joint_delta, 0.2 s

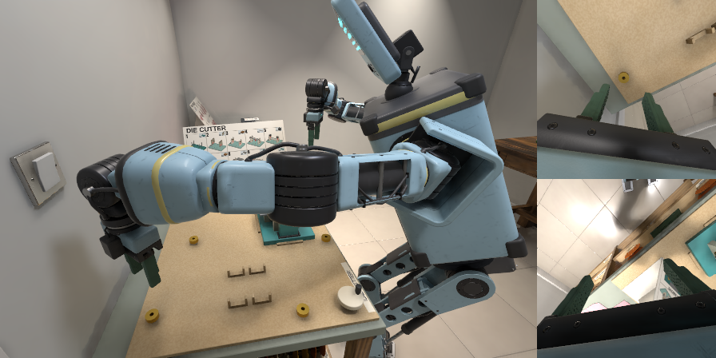R joints 108 46 -57 127 -79 115 -98, 383 -202 1041, 0 0 -100, 0 100 0, 110. L joints 138 56 -121 56 107 -87 73, 563 563 979, -1 -1 -100, -97 23 1, 52. Torso joints 406. Base. Camera 188 816 1359, 33 -84 -43, -93 -36 -3

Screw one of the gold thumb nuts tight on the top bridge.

R500500500500500500500500 L435493505469504553617500 B500500500
